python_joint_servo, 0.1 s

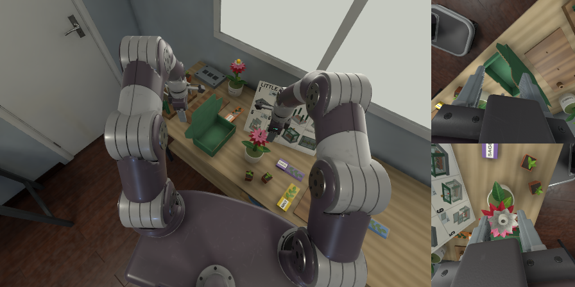R joints -13 43 20 82 0 36 108, 504 -85 1096, 0 0 -100, -100 9 0, 46. L joints 16 36 25 80 0 39 89, 490 307 1117, -1 -1 -100, 97 26 -1, 60. Torso joints 935. Base. Camera 8 20 1794, 48 14 -87, 28 -96 0
right.servo_j([-0.229, 0.745, 0.341, 1.425, 0.001, 0.625, 1.893])
right.gripper.move(0.046)
left.servo_j([0.271, 0.631, 0.443, 1.398, 0.006, 0.678, 1.558])
left.gripper.move(0.060)
torso.move(0.935)
base.move(0.000, 0.000, 0.000)

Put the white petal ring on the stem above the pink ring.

right.servo_j([-0.246, 0.768, 0.328, 1.396, 0.000, 0.644, 1.911])
right.gripper.move(0.044)
left.servo_j([0.271, 0.632, 0.442, 1.397, 0.006, 0.678, 1.558])
